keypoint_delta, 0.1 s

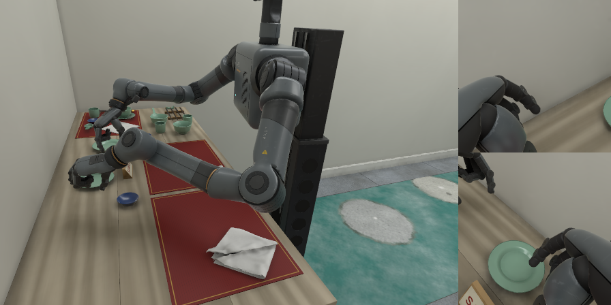R -413 431 950, 17 97 -18, -76 2 -65, 41, tips 17 7 123, 27 85 125, 6 44 75, -13 40 66. L -390 448 702, -33 92 18, 92 27 29, 40, tips 17 -8 124, 27 -85 125, 6 -44 75, -13 -40 67. Base. Camera 1319, 2 42 91, 100 -5 0

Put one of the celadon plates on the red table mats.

R470511507517493477512494482t500500500i500500500m500500500r500500500 L493505516505492527507502513t500500500i500500500m500500500r500500499
